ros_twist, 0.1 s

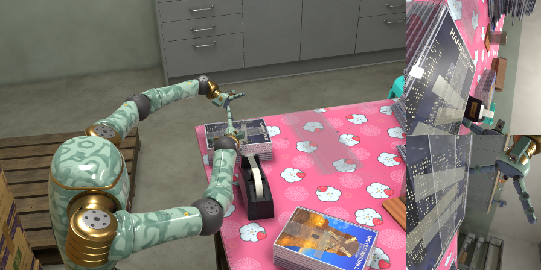R 456 320 112, 33 91 -24, -16 31 94, 83, tips 0 -75 77, 0 73 80. L 497 409 112, 62 -71 -33, 18 -28 94, 83, tips 0 73 79, 0 -75 77. Camera 240 -869 873, 8 84 -54, 99 -14 -7

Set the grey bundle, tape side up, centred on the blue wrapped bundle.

right_twist: {linear: {x: 0.000, y: 0.000, z: 0.000}, angular: {x: 0.00, y: 0.00, z: 0.00}}
right_gripper: {position: 0.083}
right_thumb: {thumb_x: 0.000, thumb_y: 0.000, thumb_z: 0.000}
right_index: {index_x: 0.000, index_y: 0.000, index_z: 0.000}
left_twist: {linear: {x: 0.000, y: 0.000, z: 0.000}, angular: {x: 0.00, y: 0.00, z: 0.00}}
left_gripper: {position: 0.083}
left_thumb: {thumb_x: 0.000, thumb_y: 0.000, thumb_z: 0.000}
left_index: {index_x: 0.000, index_y: 0.000, index_z: 0.000}
